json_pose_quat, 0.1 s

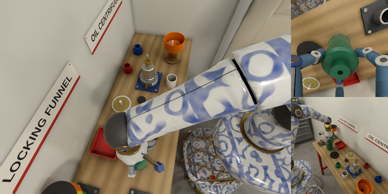R 533 65 119, 1 0 -100, 93 37 0, 68, tips 0 -42 146, 38 22 146, -35 21 146. Base. Camera 474 164 665, 3 -51 -86, -100 4 -6
{"arm": {"position": [0.533, 0.065, 0.119], "rotation": [0.003, 0.560, 0.829, 0.001], "gripper": 0.068, "thumb": [0.000, -0.042, 0.146], "index": [0.038, 0.022, 0.146], "middle": [-0.035, 0.021, 0.146]}, "base": [0.000, 0.000, 0.000]}

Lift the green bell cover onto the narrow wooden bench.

{"arm": {"position": [0.532, 0.065, 0.118], "gripper": 0.053, "thumb": [0.000, -0.010, 0.135], "index": [-0.002, -0.004, 0.125], "middle": [0.003, -0.001, 0.127]}}
